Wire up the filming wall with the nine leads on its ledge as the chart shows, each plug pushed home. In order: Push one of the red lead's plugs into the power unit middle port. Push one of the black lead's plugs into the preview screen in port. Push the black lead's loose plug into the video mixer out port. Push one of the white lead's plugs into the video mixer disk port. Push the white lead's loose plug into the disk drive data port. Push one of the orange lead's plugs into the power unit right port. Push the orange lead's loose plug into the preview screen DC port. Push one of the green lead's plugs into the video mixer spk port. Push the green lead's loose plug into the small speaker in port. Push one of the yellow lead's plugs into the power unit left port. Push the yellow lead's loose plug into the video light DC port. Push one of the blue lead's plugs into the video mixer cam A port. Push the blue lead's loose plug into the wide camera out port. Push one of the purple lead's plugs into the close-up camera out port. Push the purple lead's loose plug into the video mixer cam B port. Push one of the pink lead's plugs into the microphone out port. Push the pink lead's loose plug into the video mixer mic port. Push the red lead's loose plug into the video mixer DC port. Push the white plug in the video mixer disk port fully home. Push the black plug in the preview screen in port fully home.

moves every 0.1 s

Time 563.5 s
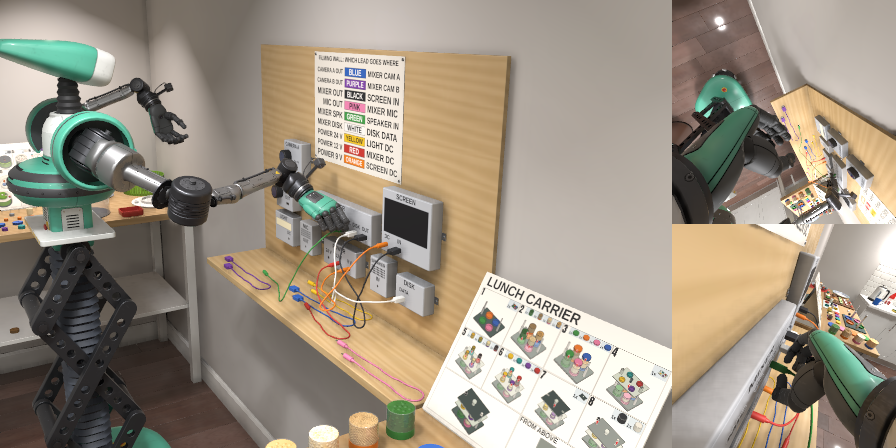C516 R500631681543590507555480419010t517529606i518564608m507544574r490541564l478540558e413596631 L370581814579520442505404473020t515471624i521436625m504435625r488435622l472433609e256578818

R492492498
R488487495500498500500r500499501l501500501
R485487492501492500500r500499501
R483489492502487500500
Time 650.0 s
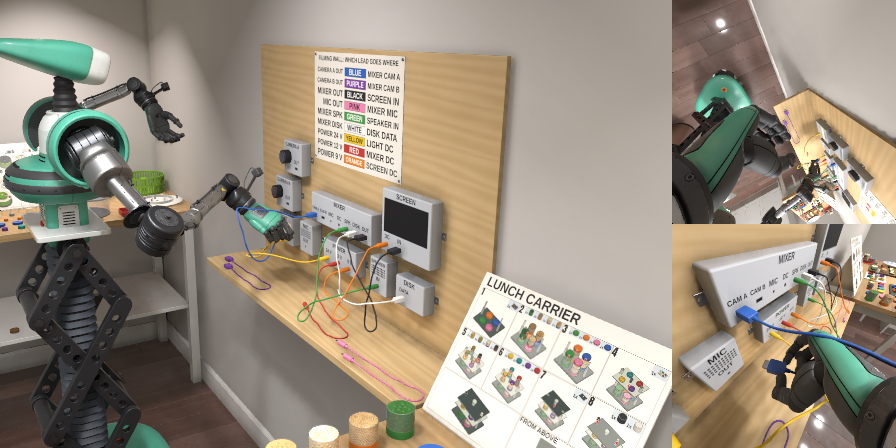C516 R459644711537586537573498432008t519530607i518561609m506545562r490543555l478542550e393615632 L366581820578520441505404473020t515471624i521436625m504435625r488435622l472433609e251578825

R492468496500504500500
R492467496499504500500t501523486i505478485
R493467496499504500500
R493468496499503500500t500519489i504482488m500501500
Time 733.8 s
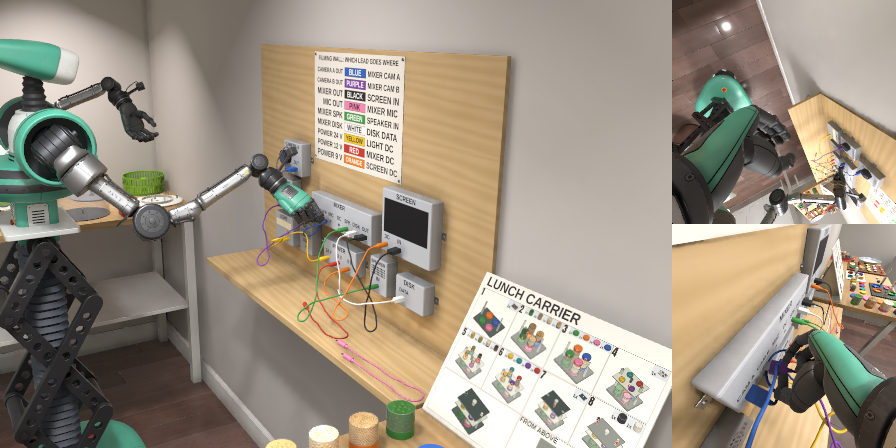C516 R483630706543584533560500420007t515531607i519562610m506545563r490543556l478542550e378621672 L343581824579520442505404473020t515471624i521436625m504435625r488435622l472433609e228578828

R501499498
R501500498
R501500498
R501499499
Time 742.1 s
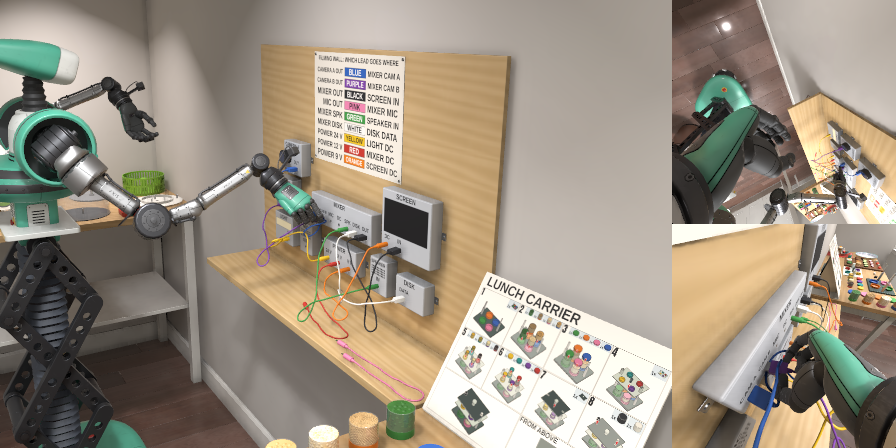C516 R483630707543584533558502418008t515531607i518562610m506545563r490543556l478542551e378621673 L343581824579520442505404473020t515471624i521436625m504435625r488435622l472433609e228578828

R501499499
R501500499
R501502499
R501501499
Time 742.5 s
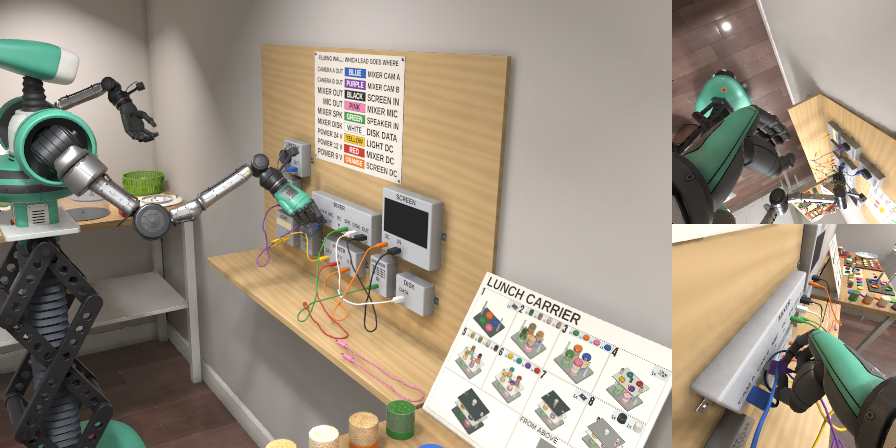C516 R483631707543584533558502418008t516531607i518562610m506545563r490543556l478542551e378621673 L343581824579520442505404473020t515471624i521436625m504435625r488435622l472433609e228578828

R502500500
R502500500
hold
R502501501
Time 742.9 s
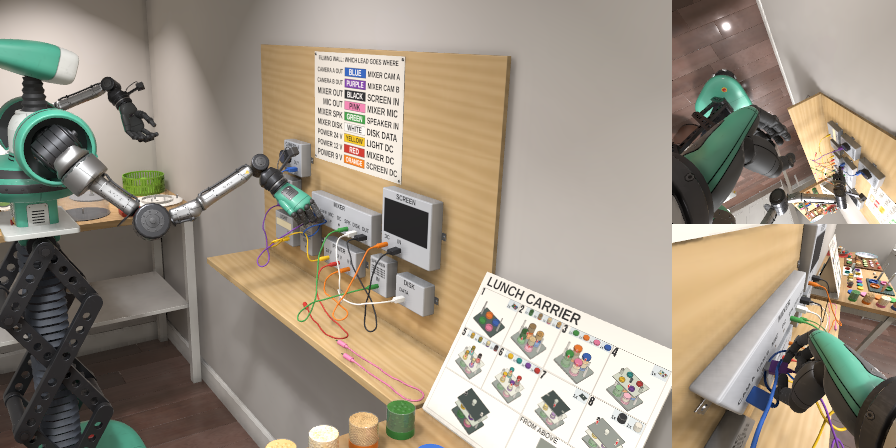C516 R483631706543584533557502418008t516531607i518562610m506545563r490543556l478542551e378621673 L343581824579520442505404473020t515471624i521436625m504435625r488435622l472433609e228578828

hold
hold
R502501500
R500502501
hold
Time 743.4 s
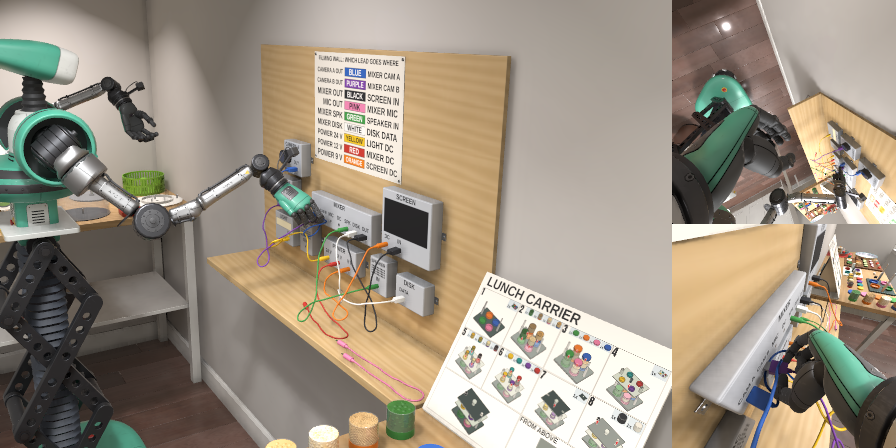C516 R483631707543584533557502418008t516531607i518562610m506545563r490543556l478542551e378621673 L342581824579520442505404473020t515471624i521436625m504435625r488435622l472433609e228578828

R500501502
R499501502
R499500502
R500501503
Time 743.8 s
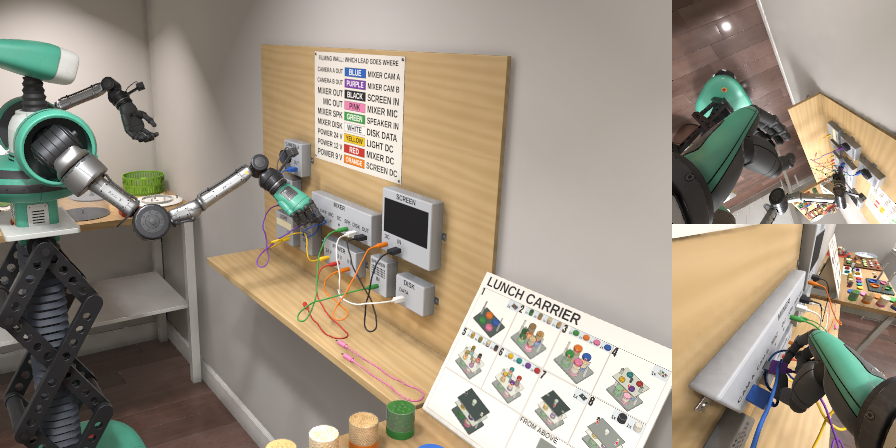C516 R482631707543584533557502418008t516531607i518562610m506545563r490543556l478542551e377621673 L343581824579520442505404473020t515471624i521436625m504435625r488435622l472433609e228578828

R501500503
hold
R501500502
R501500503
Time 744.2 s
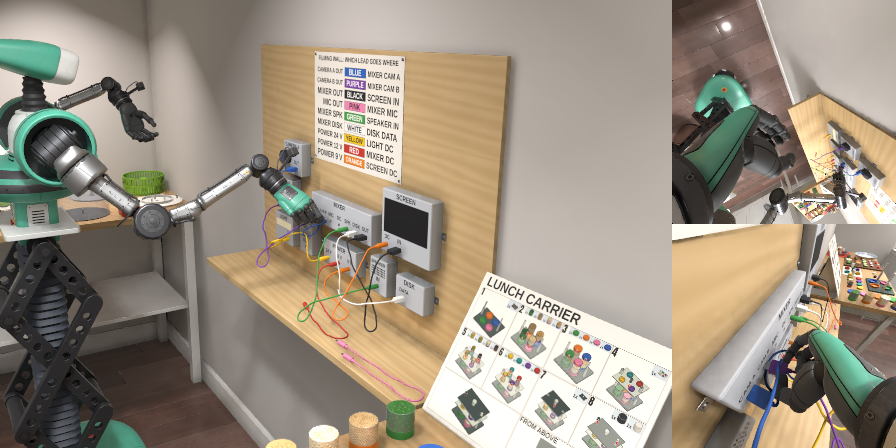C516 R483631707543584533557502418008t516531607i518562610m506545563r490543556l478542551e378621673 L343581823579520442505404473020t515471624i521436625m504435625r488435622l472433609e228578828

R501501503
R501501503
R502500503
R501500503
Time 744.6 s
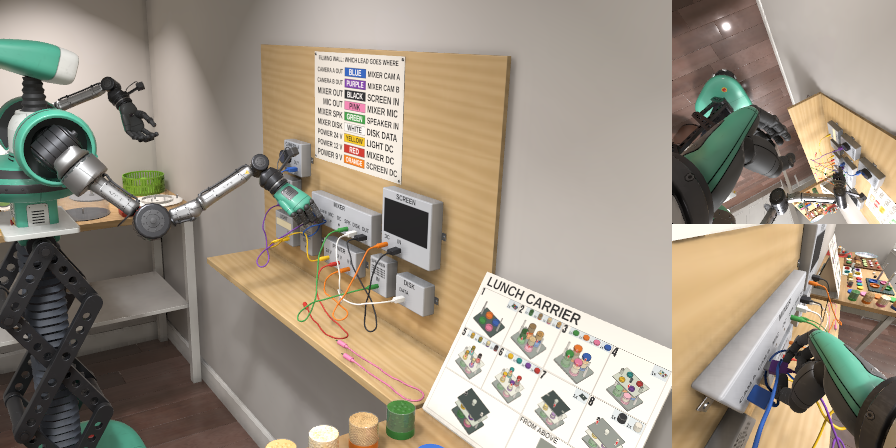C516 R483631707543584533557502418008t516531607i518562610m506545563r490543556l478542551e378621674 L343581823579520442505404473020t515471624i521436625m504435625r488435622l472433609e228578828

R499500503
R499499503
hold
R499498501
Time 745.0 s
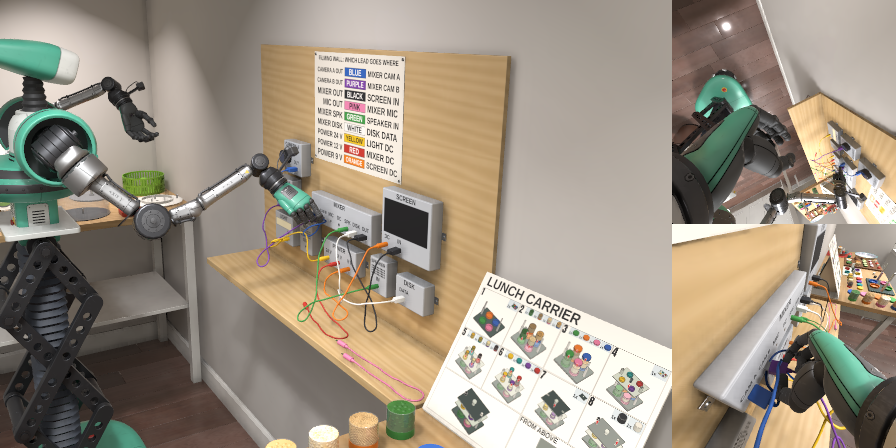C516 R483631707543584533557502418008t516531607i518562610m506545563r490543556l478542551e378621673 L343581824579520442505404473020t515471624i521436625m504435625r488435622l472433609e228578828

hold
R500499501
hold
hold
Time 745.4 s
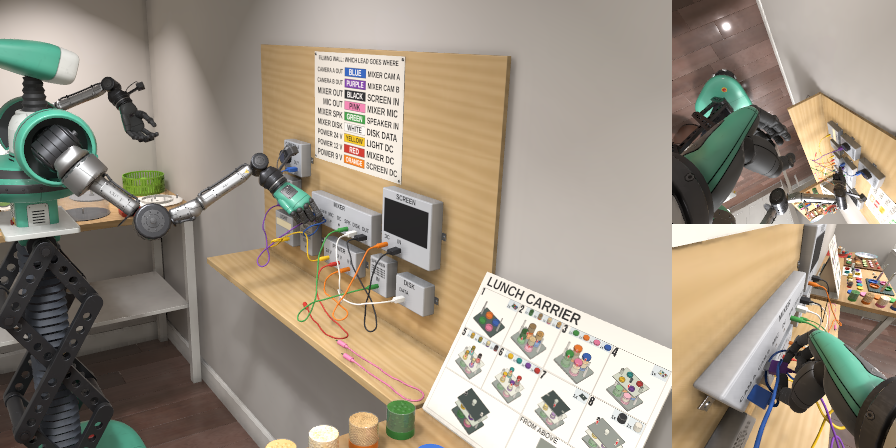C516 R482630707543584533557502418008t516531607i518562610m506545563r490543556l478542551e378621673 L343581824579520442505404473020t515471624i521436625m504435625r488435622l472433609e228578828

R499500500
R498500500
hold
hold
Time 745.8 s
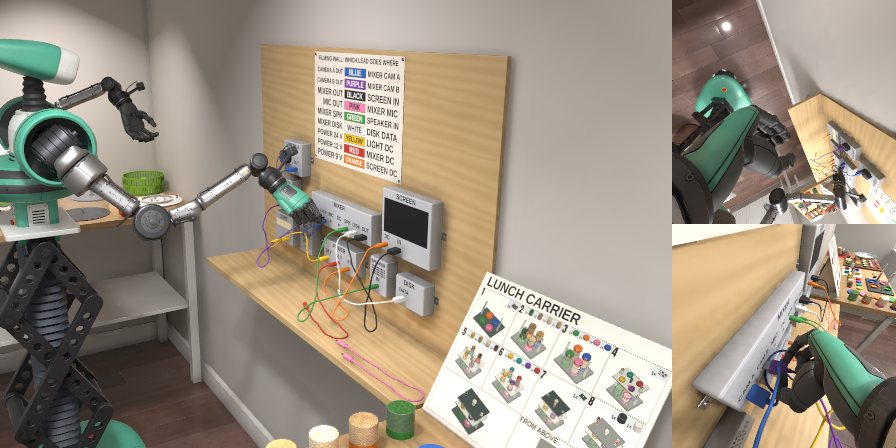C516 R482630707543584533557502418008t516531607i518562610m506545563r490543556l478542551e377621673 L343581824579520442505404473020t515471624i521436625m504435625r488435622l472433609e228578828

hold
R500500500498500499500
R500500499497500499500
R501501499497500499500
R502500500498500499500t504524485i505475482
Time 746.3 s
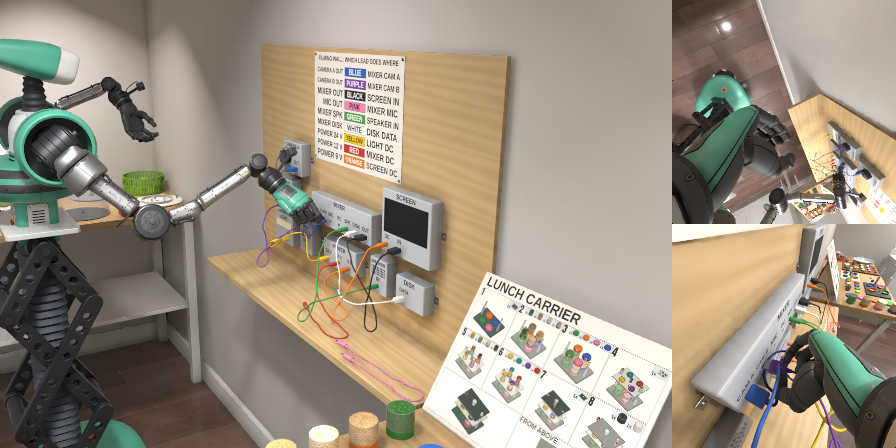C516 R482630707544584531557500418008t517531607i518562610m506545563r490543556l478542551e377622673 L343581824579520442505404473020t515471624i521436625m504435625r488435622l472433609e228578828

R503500501t503520488i504479486m500500499r499501499
R504500502t502516492i503483490m500500498l500501499
Rt503514492i503484490m500500499
Rt503517491i504482489
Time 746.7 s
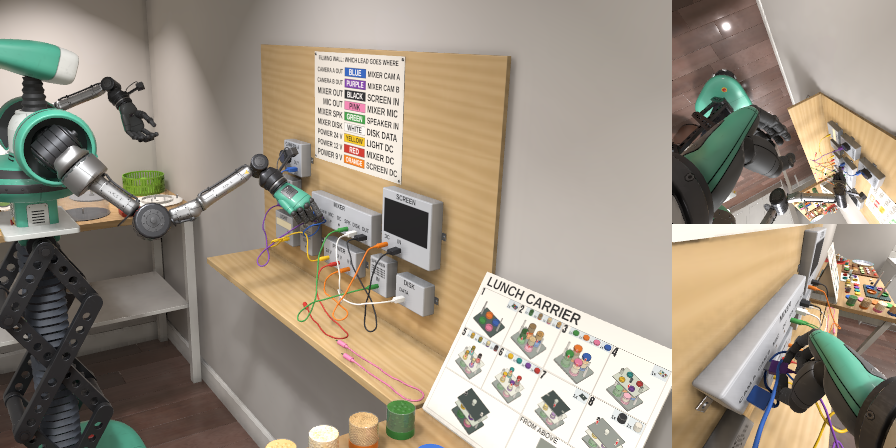C516 R483630707545584530558498418008t516531607i518562610m506545561r489544555l478543550e378621673 L343581824579520442505404473020t515471624i521436625m504435625r488435622l472433609e228578828

Rt504519489i505480487m500500501l500499501
Rt504522487i505478485r500500501
Rt505525485i506475482
R497500498t505526484i506474481
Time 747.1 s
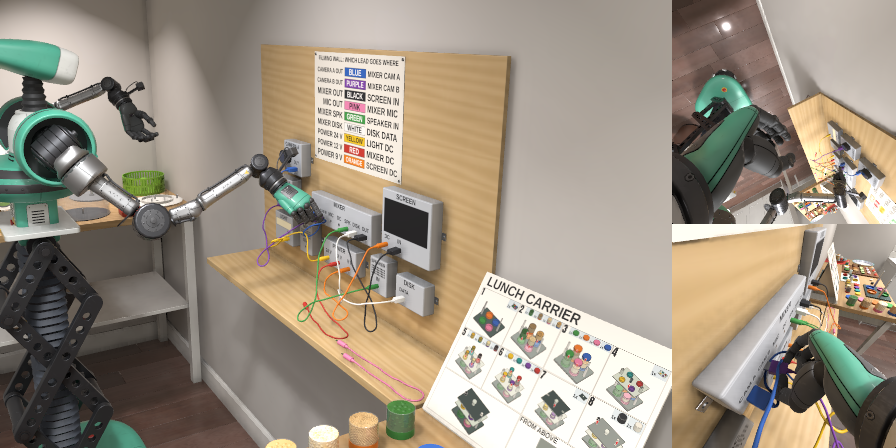C516 R483630707545584530558498418008t516531607i518562610m506545562r490544556l477542551e378621673 L343581824579520442505404473020t515471624i521436625m504435625r488435622l472433609e228578828

R491499494499501501500l501500500
R485499489498501503500
R479499485497500506500t504522487i505477485r500500499
R474497482495500509500t503518490i504481488l500501499
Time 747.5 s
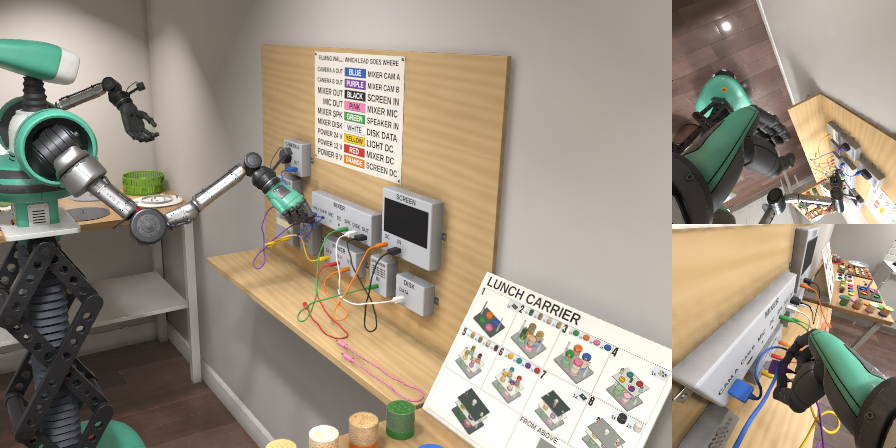C516 R477630703541587527557499418008t517531607i518561610m506545562r490544556l478542551e375624670 L343582824579520442505404473020t515471624i521436625m504435625r488435622l472433609e228578828

R472497480495500510500t503520489i504480487
R471497479495500510500t503522487i505478485
R470497479494499510500t503524485i506476483l501500501
R470497479494499509500t503526483i506475481e494503481
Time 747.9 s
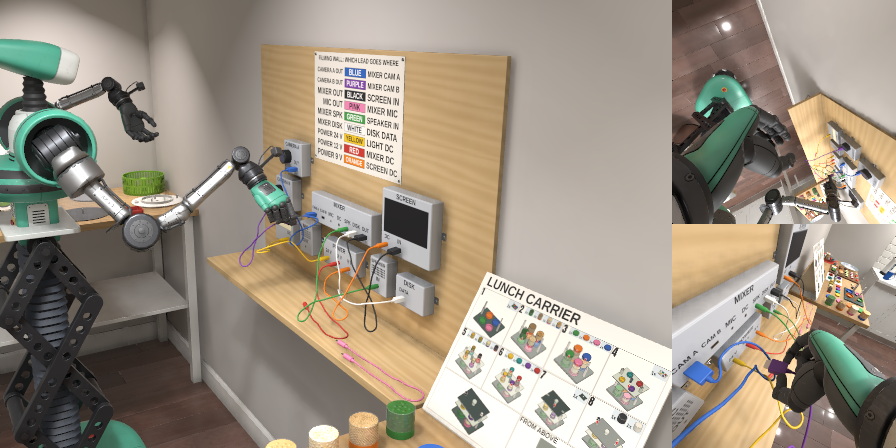C516 R463629693528594519558500419008t518530607i518561610m506545562r490544555l478542550e373626664 L343582824579520442505404473020t515471624i521436625m504435625r488435622l472433609e228578828

R471497479495498508500r500500501
R475497482496498507500
R480498486497499506500
R488499492
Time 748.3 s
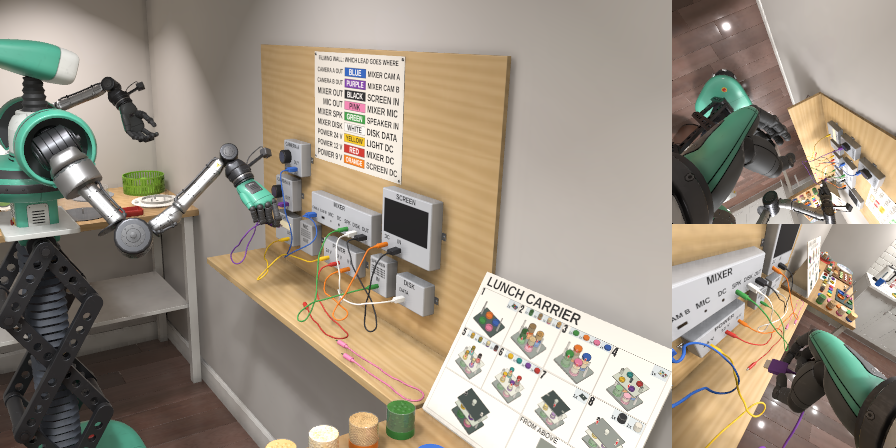C516 R454628686520597515560500420008t518531608i518561610m506545562r490544556l478542551e370627658 L343581824579520442505404473020t515471624i521436625m504435625r488435622l472433609e228578828

Rt503525485i506476483
Rt502520488i505479486r500500499l500500499
Rt501516491i503483490m500500499r500500498
Rt501514493i503485492
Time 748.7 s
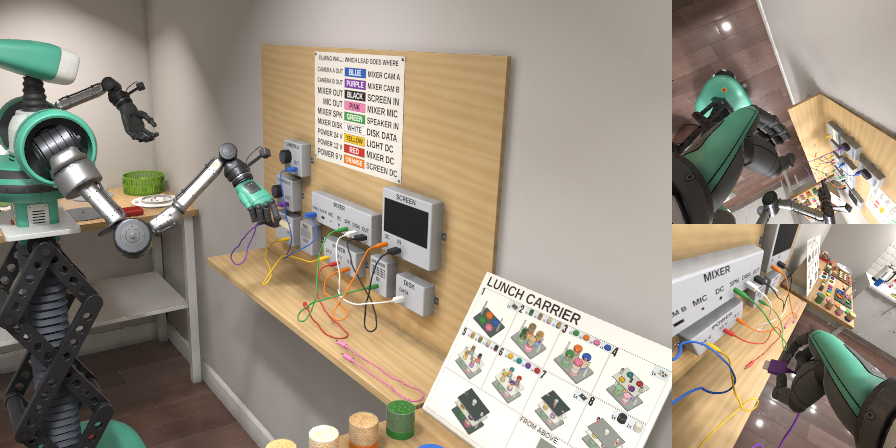C516 R453628685519597515559500420008t518531607i522561610m506545562r490544555l478542550e370627657 L343582824579520442505404473020t515471624i521436625m504435625r488435622l472433609e228578828

Rr500500499
Rm500500501r500500501
hold
hold
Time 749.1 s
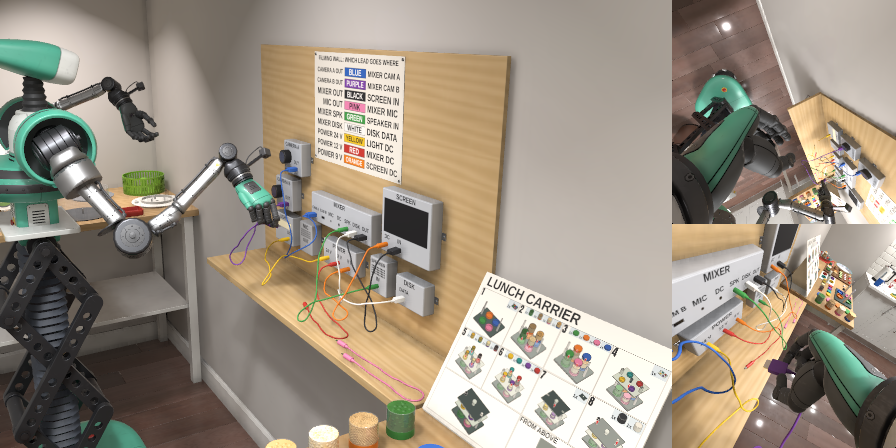C516 R453628685519597515559500420008t517530608i518561610m506545562r490544555l478542550e370627657 L343581824579520442505404473020t515471624i521436625m504435625r488435622l472433609e228578828

hold
hold
hold
hold
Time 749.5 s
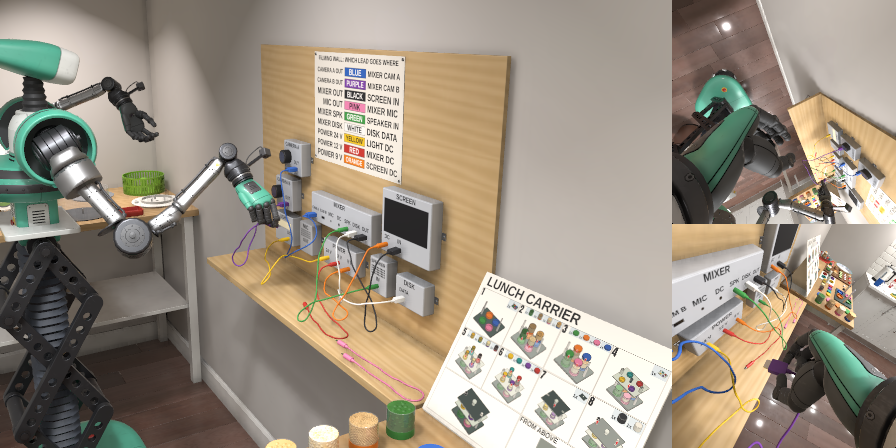C516 R453628685519597515559500420008t517530608i518561610m506545562r490544556l478542550e370627657 L343581824579520442505404473020t515471624i521436625m504435625r488435622l472433609e228578828

hold
hold
hold
hold
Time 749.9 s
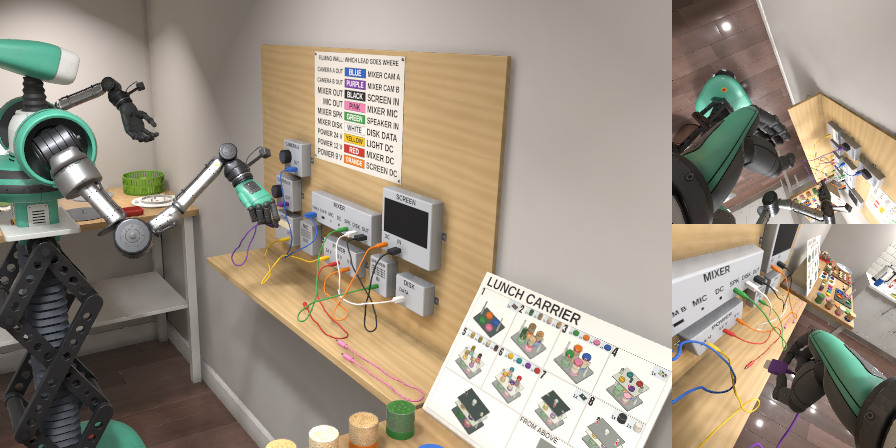C516 R453628685519597515559500420008t517530608i518561610m506545562r490544556l478542550e370627657 L343581824579520442505404473020t515471624i521436625m504435625r488435622l472433609e228578828

hold
R512496508502500496500
R525492517505500492500
R532491523507500489500
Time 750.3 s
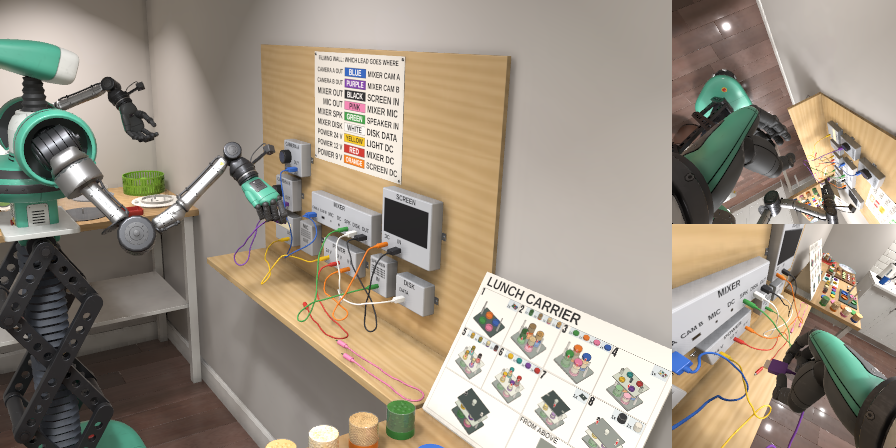C516 R460626690526595519559500420008t517530608i518561610m506545562r490544556l478542550e372626660 L343581824579520442505404473020t515471624i521436625m504435625r488435622l472433609e228578828

R535492525507500488500t502517491i503484490l501499501
R536495525505501489500t503519490i504481488
R534499524503501490500t503521488i503479486e511491515
R528506520501500492500t503523486i501478484e508493511
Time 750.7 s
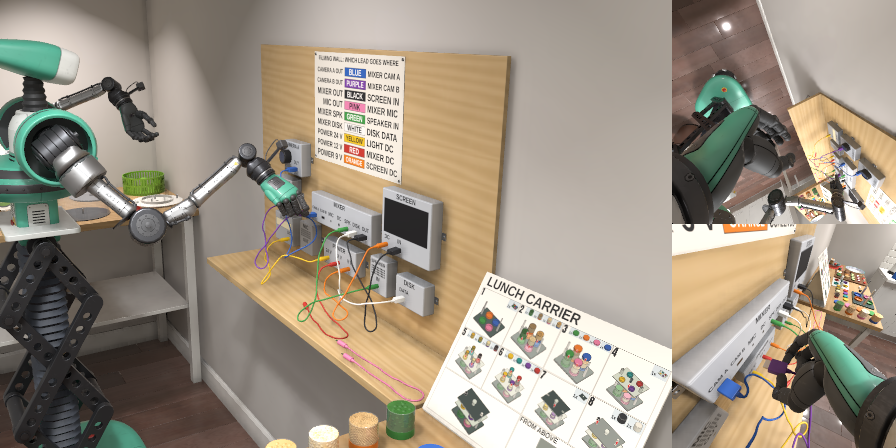C516 R473624700538589525559497419008t518530607i519561610m506545562r490544556l478541551e376623668 L343582824579520442505404473020t515471624i521436625m504435625r488435622l472433609e228578828

R521511516500500494500t504526484i505476482
R513514511t503527483i505475481
R507514507
R502509503t502525484i505476483
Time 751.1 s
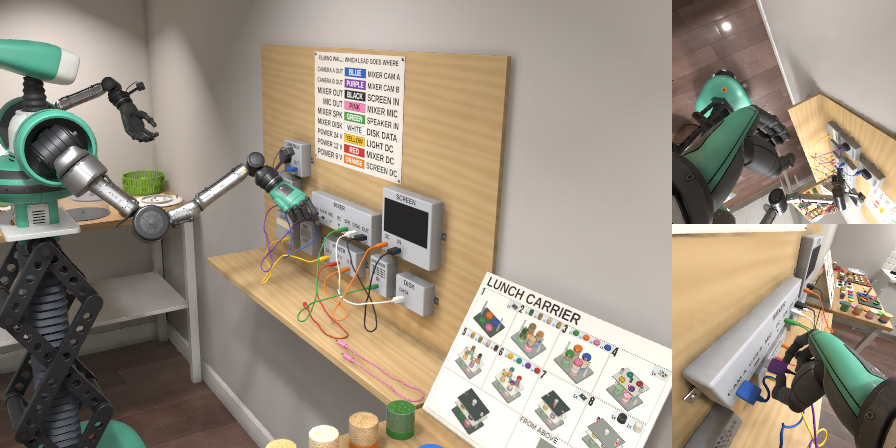C516 R479630705542587524558494419008t518530608i519561610m506545562r490544556l478541551e377622671 L343582824579520442505404473020t515471624i521436625m504435625r488435622l472433609e228578828

R500504501t502521488i504480487m500500499r500500499l500501499
Rt501516491i502484490r500501498
Rt501514493i503486492r500500499
hold
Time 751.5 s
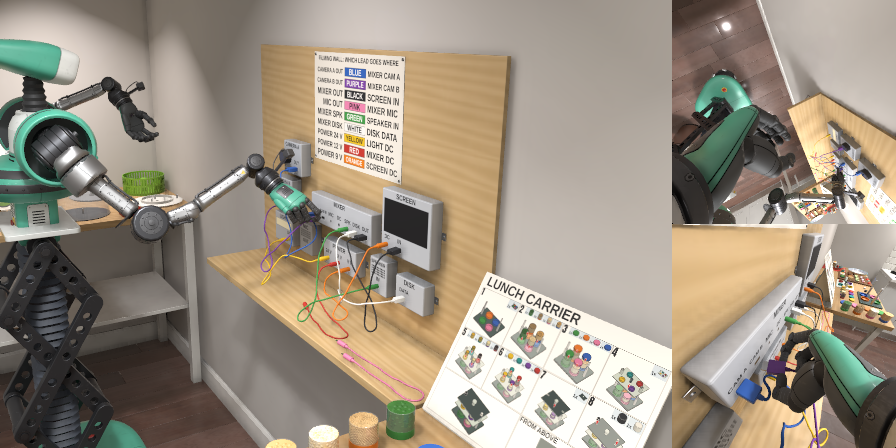C516 R479631705543587525558494419008t518531607i523561610m506545561r490544555l478542550e377622671 L343581824579520442505404473020t515471624i521436625m504435625r488435622l472433609e228578828

Ri496486491m500500501l500500501
hold
hold
Ri503486492r500500501
hold
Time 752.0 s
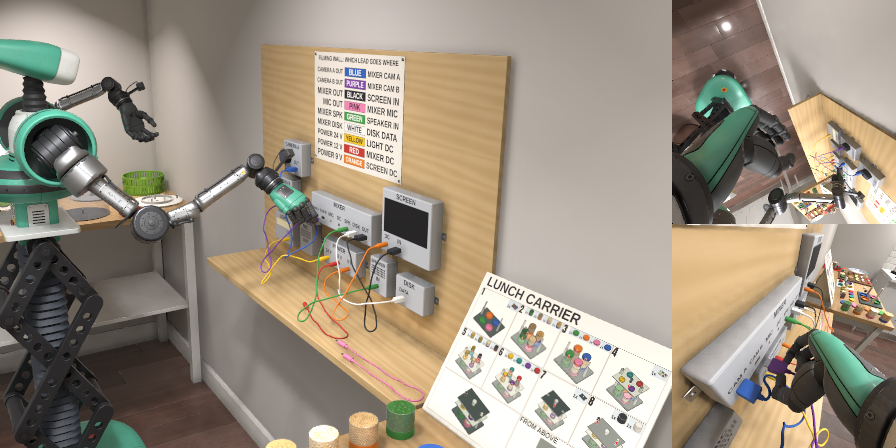C516 R479631705543587525558494419008t519530608i518561609m506545562r490543555l477542550e377622671 L343581824579520442505404473020t515471624i521436625m504435625r488435622l472433609e228578828

R501499501500499500500
R503499502500497500500
R505499502500495500500
R505499502500495500500
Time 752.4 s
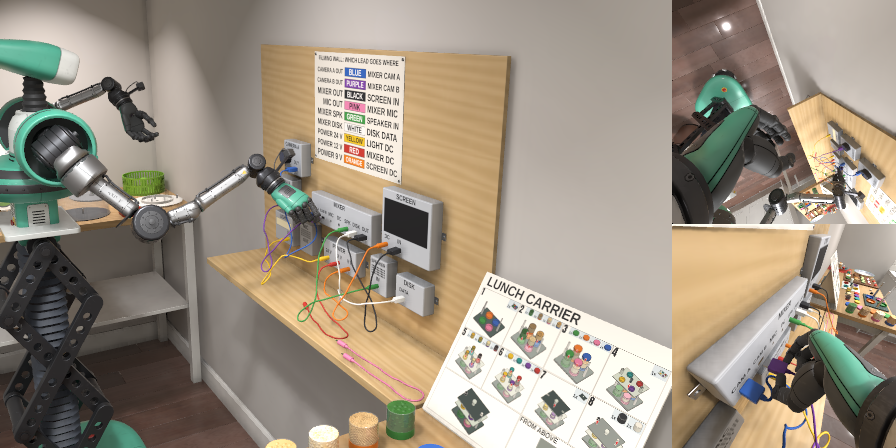C516 R481631706541587527562494422008t519530608i518561609m506545562r490544556l477542551e377622671 L343582824579520442505404473020t515471624i521436625m504435625r488435622l472433609e228578828

R505499502501496500500
R506499503
R505499503500500500500t500515492i503485491
R503500502t501518490i503482489
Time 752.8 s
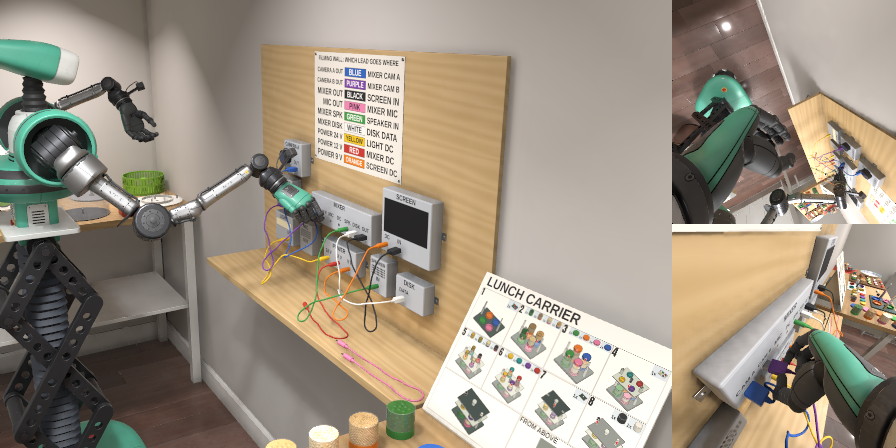C516 R483630707540587528564495424008t517530608i518561610m506545562r490544556l477542551e378621672 L343581824579520442505404473020t515471624i521436625m504435625r488435622l472433609e228578828

Rt502520489i504480487
R501500501t504522487i504478485
Rt504524486i502476483
R500500501501501501500t505526484i504475481
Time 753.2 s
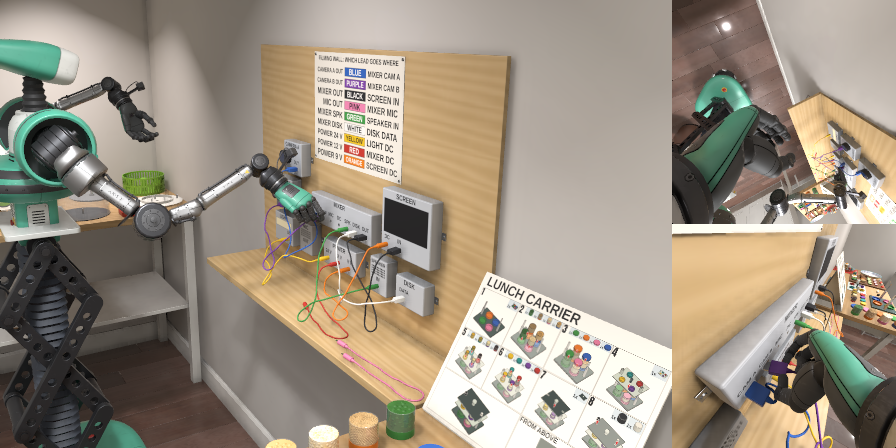C516 R483630707540587528564495424008t515531607i519561610m506545562r490544556l477542551e378621672 L343581824579520442505404473020t515471624i521436625m504435625r488435622l472433609e228578828

R499501500503502502500
R499501500505504503500
R499500500506506503500
R500500500504505503500
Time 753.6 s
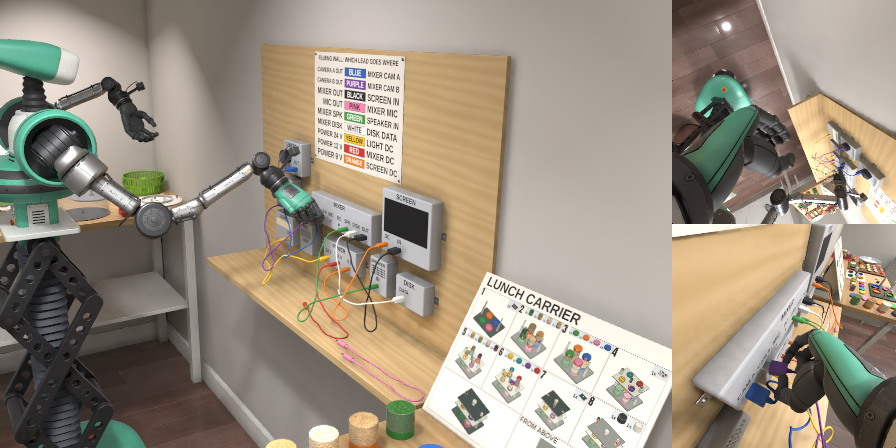C516 R482631707539587532560503420008t515531607i519561610m506545562r490544556l477542551e379620673 L343581824579520442505404473020t515471624i521436625m504435625r488435622l472433609e228578828

hold
hold
hold
R501498500500502500500
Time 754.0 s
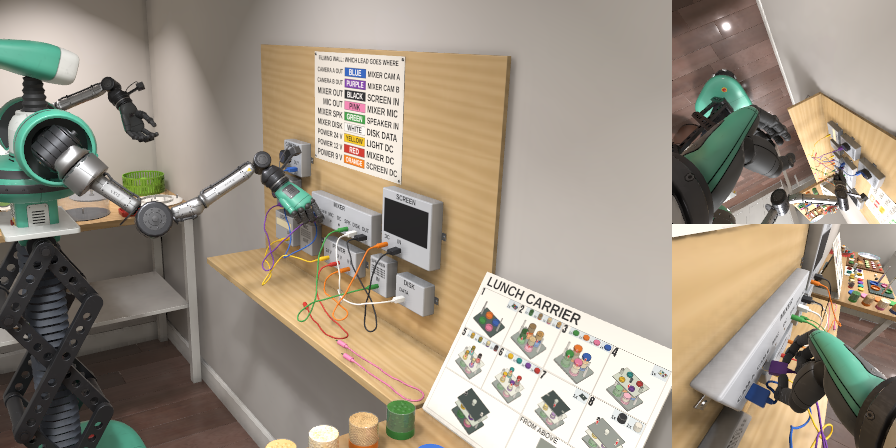C516 R482631707538587532559504419008t515531607i519561610m506545562r490544556l477542551e379620674 L343581824579520442505404473020t515471624i521436625m504435625r488435622l472433609e228578828

R501498499500503500500
R501498499
R501499500500501500500
hold
hold
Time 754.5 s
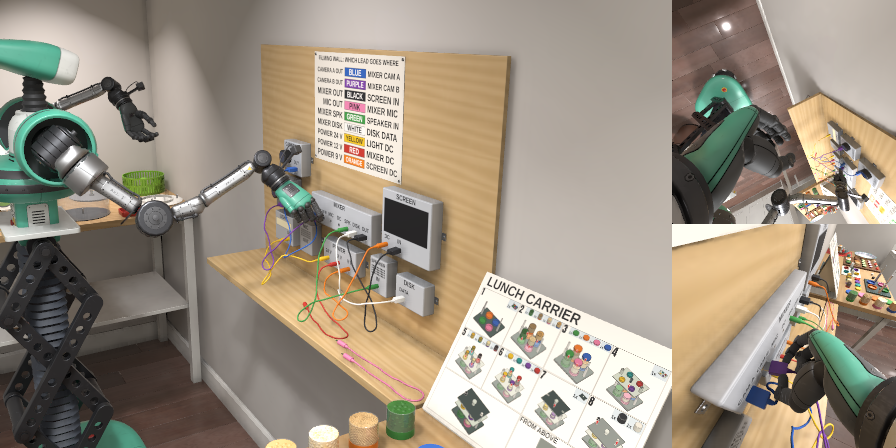C516 R483630706539587531557504418008t515531607i519561610m506545562r490544556l477542551e379619674 L343581824579520442505404473020t515471624i521436625m504435625r488435622l472433609e228578828

R500501500499501499500
R500502500498501499500
hold
R502501501500501500500
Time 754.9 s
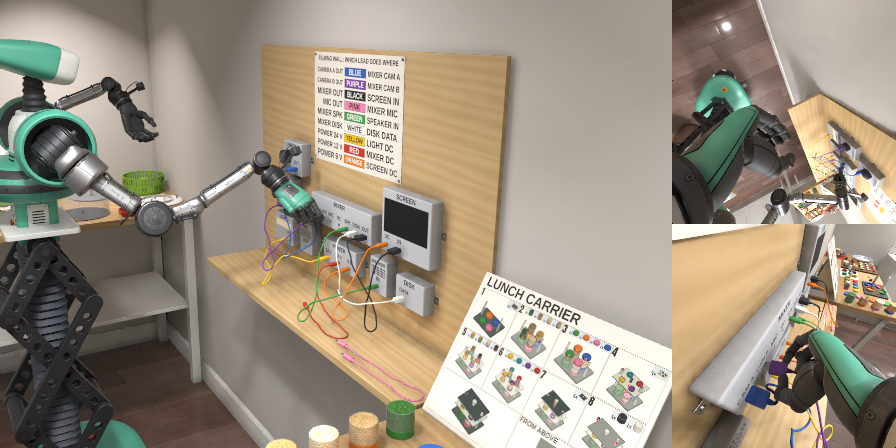C516 R482630706540587530557502418008t515531607i519561610m506545562r490544556l477542551e379620674 L343581824579520442505404473020t515471624i521436625m504435625r488435622l472433609e228578828

R503500502
R503500502500502500500
hold
hold
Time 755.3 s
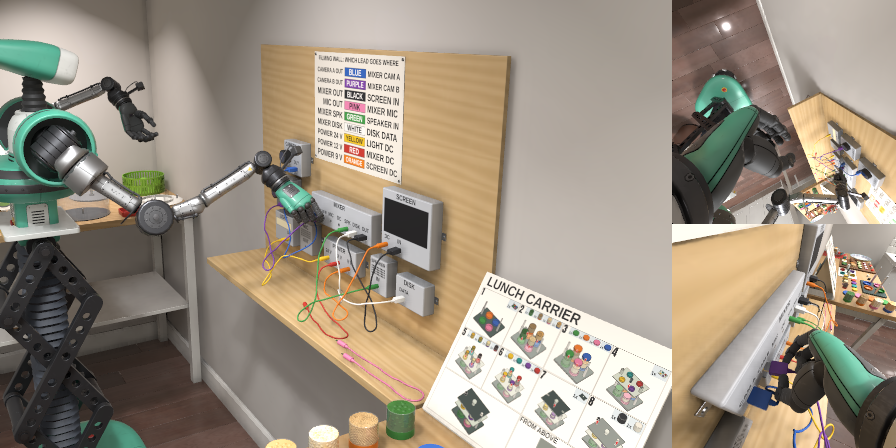C516 R483630706541587529556502417008t514531607i518561610m506545562r490544556l477542551e379619675 L342581824579520442505404473020t515471624i521436625m504435625r488435622l472433609e228578828

hold
R502500502
R502500502501500501500
R503500503
R504500503501501501500
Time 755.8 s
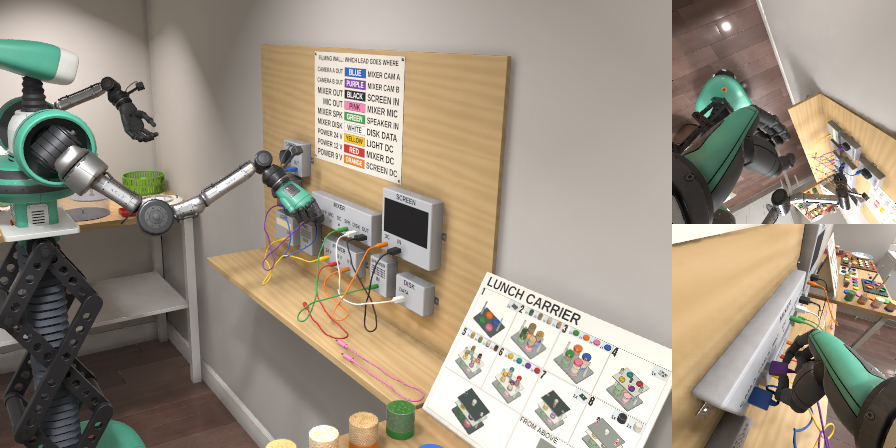C516 R483630707540587530556503417008t514531607i518561610m506545562r490544556l477542551e379619675 L343581823579520442505404473020t515471624i521436625m504435625r488435622l472433609e228578828

R504500504501501501500
R504501504
R504501503501500500500
R504501503
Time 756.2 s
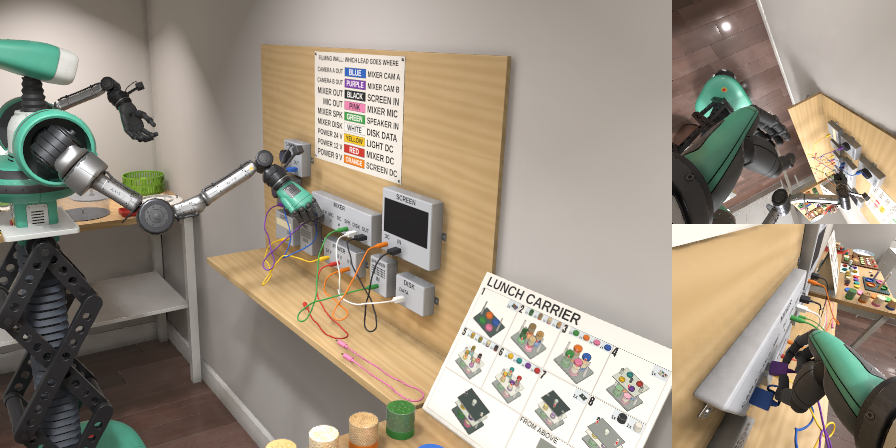C516 R483630707539586531556505417008t514531607i518562610m506545562r490544556l477542551e380618676 L342581823579520442505404473020t515471624i521436625m504435625r488435622l472433609e228578828

hold
hold
hold
R504500503500498500500
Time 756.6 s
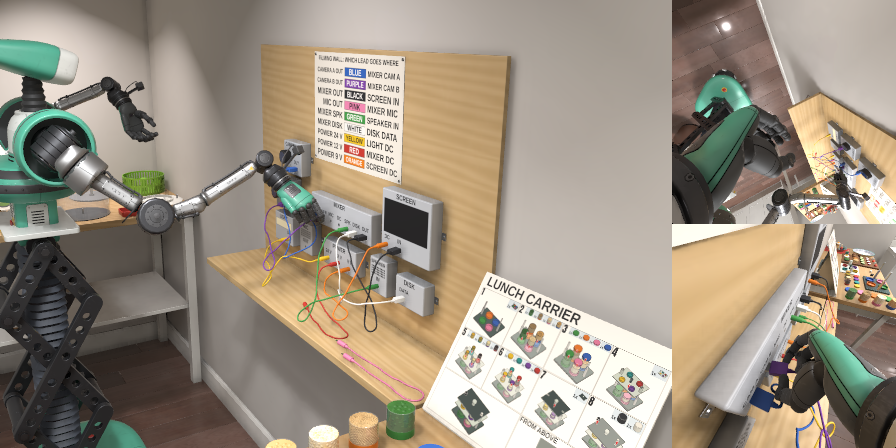C516 R484630707539586531556505417008t514531607i518562610m506545562r490544556l477542551e380618676 L342581824579520442505404473020t515471624i521436625m504435625r488435622l472433609e228578828

R504500504500495500500
R505500504500494500500
R505500505500495500500
hold
